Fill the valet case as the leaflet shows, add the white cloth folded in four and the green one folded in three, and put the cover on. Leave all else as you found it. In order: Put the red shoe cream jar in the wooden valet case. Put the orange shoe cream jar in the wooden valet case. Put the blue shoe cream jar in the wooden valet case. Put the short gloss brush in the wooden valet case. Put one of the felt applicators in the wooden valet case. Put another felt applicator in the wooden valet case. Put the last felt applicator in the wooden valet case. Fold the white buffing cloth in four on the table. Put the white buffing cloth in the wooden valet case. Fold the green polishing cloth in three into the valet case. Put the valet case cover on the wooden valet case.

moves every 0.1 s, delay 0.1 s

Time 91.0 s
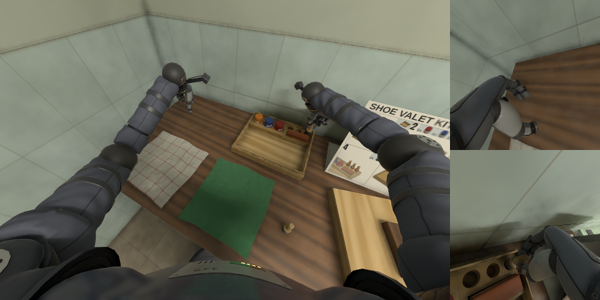C552 R604619384504600499596497528009t515533624i523557625m506556626r490543556l478541551e602565299 L459604400500600500513500401051t515486624i524421625m507420626r490460566l479460559e424586311 E504552

R500506500
R500506500
R500505500
R499505500
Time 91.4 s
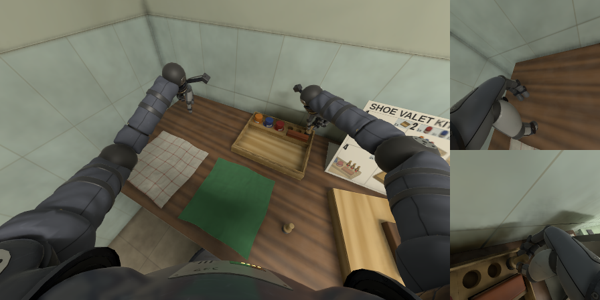C552 R605622384504600499596497528009t515533624i523557625m506556626r490543556l478541551e601566300 L459604400500600500513500401051t515486624i524421625m507420626r490460566l479460559e424586311 E504552

R500505500
R500505499
R500506499
R500506500
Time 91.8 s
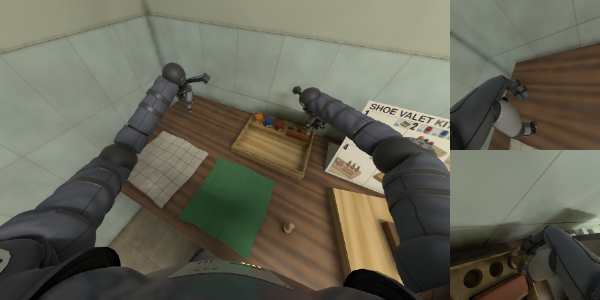C552 R604625384504600499596497528009t515533624i523557625m506556626r490543556l478541551e601568300 L459604400500600500513500401051t515486624i524421625m507420626r490460566l479460559e424586311 E504552

R500505500
R500505500
R500505500
R500505500
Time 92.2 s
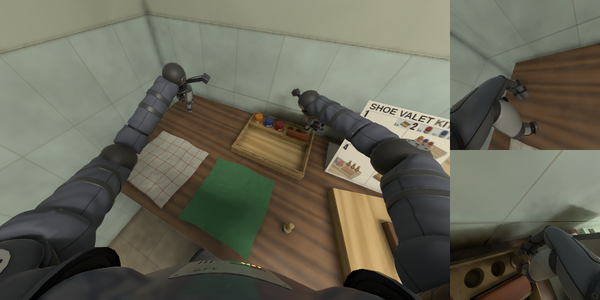C552 R605627384504600499596496528009t515533624i523557625m506556625r490543556l478541551e600569300 L459604400500600500513500401051t515486624i524421625m507420626r490460566l479460559e424586311 E504552

Rt500509498i499494498
Rt500510498
Rt500511497i499493497m500496498
Rt501511497
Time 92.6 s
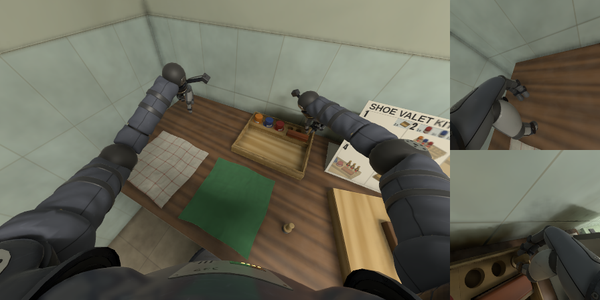C552 R605627384504600499596496528008t515533624i524556625m506555625r490543556l478541551e600569300 L459604400500600501513500401051t515486624i524421625m507420626r490460566l479460559e424586311 E504552

R500500500
Ri498494498
hold
hold
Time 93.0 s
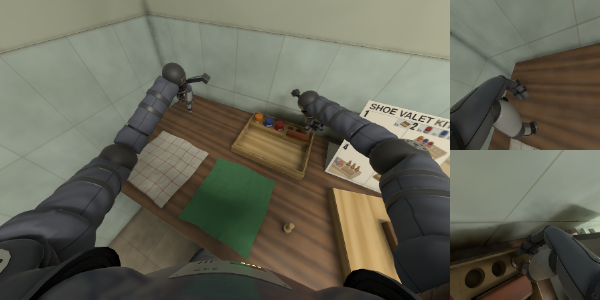C552 R604627384504600499596497528008t515533624i523557625m506555625r490543556l478541551e600569300 L459604400500600500513500401051t515486624i524421625m507420626r490460566l479460559e424586311 E504552

Rt501509497i499495498m500497499
Rt500503499i500498499m500499499
Rt500499500i500501500m500501500
Rt500498500i500502500m500502500
